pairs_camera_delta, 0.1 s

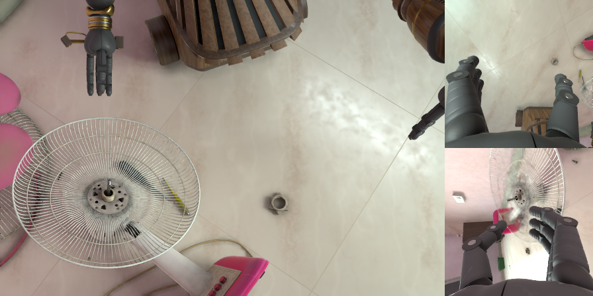R -306 -151 1597, 0 100 1, -25 -1 97, 39, tips 0 -31 145, 23 26 146, 0 26 146, -23 26 146. L 476 -53 1352, 1 50 87, -94 31 -17, 126, tips 0 76 145, 23 -74 147, 0 -74 147, -23 -74 147. Camera 1709, 2 -33 -94

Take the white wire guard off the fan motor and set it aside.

R: position x=+2 y=-3 z=+5 rotation rx=+0.0 ry=+0.5 rz=-0.2 grip=-6 thumb thumb_x=+0 thumb_y=+2 thumb_z=+0 index index_x=+0 index_y=+1 index_z=+0 middle middle_x=+0 middle_y=+1 middle_z=+0 ring ring_x=+0 ring_y=+1 ring_z=+0 | L: position x=+0 y=+0 z=-1 rotation rx=-0.4 ry=+0.1 rz=+0.5
